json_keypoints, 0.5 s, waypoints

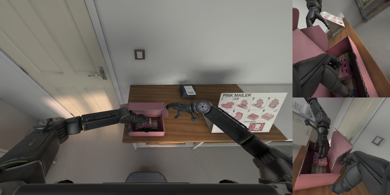R 470 -164 1016, -2 34 -94, 58 77 26, 58, tips 13 3 104, 16 73 105, 4 76 105, -11 76 102, -23 77 91. L 435 26 922, 1 -1 -100, -35 94 -1, 69, tips 13 2 104, 18 -80 105, 3 -80 105, -10 -81 102, -23 -80 90. Base. Head 0 49. Camera 130 -2 1569, 66 0 -75, 0 -100 0
{"right": {"points": [472.3, -204.4, 1129.3, 446.8, -193.9, 1006.1, 492.6, -133.7, 1026.7], "thumb": [12.8, 3.2, 104.3], "index": [16.2, 73.1, 105.1], "middle": [3.6, 75.5, 105.2], "ring": [-11.0, 75.6, 102.2], "little": [-23.0, 76.9, 90.9]}, "left": {"points": [434.4, 26.9, 1042.4, 420.0, 67.6, 921.9, 450.8, -16.2, 922.9], "thumb": [12.7, 1.7, 104.4], "index": [17.8, -80.5, 105.1], "middle": [3.4, -79.9, 105.2], "ring": [-10.3, -81.1, 102.3], "little": [-23.1, -80.3, 89.7]}, "base": [0.0, 0.0, 0.000], "head": [-0.001, 0.852]}

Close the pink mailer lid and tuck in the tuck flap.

{"right": {"points": [472.9, -188.6, 1126.7, 450.7, -176.5, 1002.8, 490.6, -112.3, 1027.4], "thumb": [12.9, 3.2, 104.3], "index": [18.7, 76.8, 105.2], "middle": [3.6, 75.6, 105.2], "ring": [-10.8, 75.0, 102.2], "little": [-23.0, 76.6, 90.6]}, "left": {"points": [434.9, 26.5, 1038.5, 419.2, 68.5, 918.5, 450.4, -15.5, 918.4], "thumb": [12.9, 2.0, 104.4], "index": [17.6, -80.3, 106.0], "middle": [4.3, -81.2, 106.1], "ring": [-11.0, -81.4, 102.3], "little": [-23.5, -81.8, 88.7]}, "base": [-0.2, 0.3, 0.001]}
